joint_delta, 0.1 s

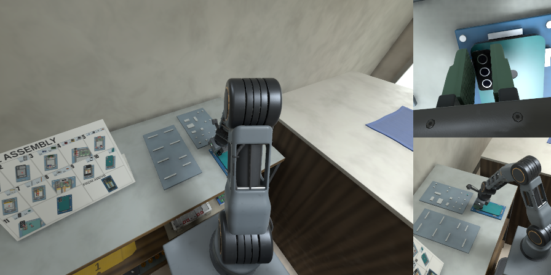R joints 28 26 124 36 15 -61, 450 -174 44, 34 0 -94, 0 -100 0, 20. Torso joints 513. Base. Head -29 47. Camera 10 128 691, 60 -33 -73, -48 -87 0

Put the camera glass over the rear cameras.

R500506500512496488497 B500500500
